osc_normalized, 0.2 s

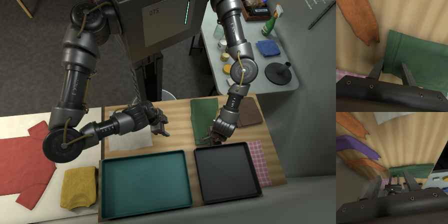R 391 -151 992, 31 37 -87, -89 44 -13, 59. L 534 59 835, -8 3 -100, -91 41 8, 46. Base. Camera 596 -316 1831, -30 24 -92, 52 85 5

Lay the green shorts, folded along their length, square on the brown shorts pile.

[0.000, 0.000, 0.000, 0.000, 0.000, 0.000, -0.08, 0.004, -0.009, -0.091, 0.006, 0.017, -0.002, 0.17, 0.000, 0.000, 0.000]
